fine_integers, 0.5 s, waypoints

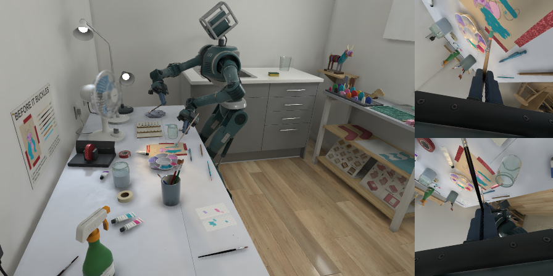R 449 275 205, -14 76 -63, -63 -56 -53, 3. L 355 502 108, 33 81 -48, -82 -1 -57, 7. Base. Camera 573 1831 685, -23 -88 -42, -97 23 3
44932,27512,20532,-21973,7134,5249,327,35540,50231,10757,-16953,12149,2899,664,0,0,0

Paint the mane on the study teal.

44964,27543,20497,-21976,7135,5247,0,39904,60898,11095,-17022,12106,2789,0,7,18,0
